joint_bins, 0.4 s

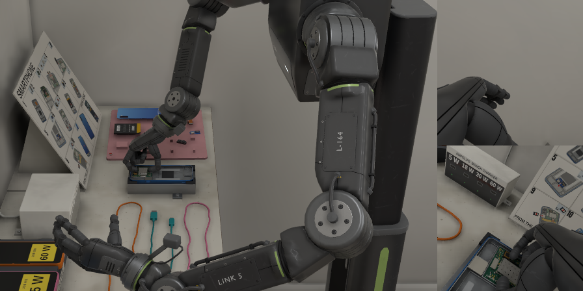R joints 54 59 -117 105 163 39 -53, 398 -247 34, 4 22 -97, 100 -8 2, 16, tips 15 18 91, 15 56 92, 5 37 57, -9 35 51, -18 34 46. L joints 6 49 -31 78 19 47 114, 510 270 249, 30 -94 17, -91 -34 -23, 81, tips 13 10 103, 18 -89 104, 3 -89 105, -11 -90 102, -24 -88 86. Torso joints 879. Base. Camera 450 1328 971, -13 -87 -48, -99 14 3

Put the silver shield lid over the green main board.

131 129 126 131 130 129 126 50 128 130 128 128 129 128 128 128 128 128 128 128 128 128 128 128 128 128 128 128 128 128 255 128 128 128 128 128 128 128 128 128 128 128 128 128 128 128 128 128 128 128
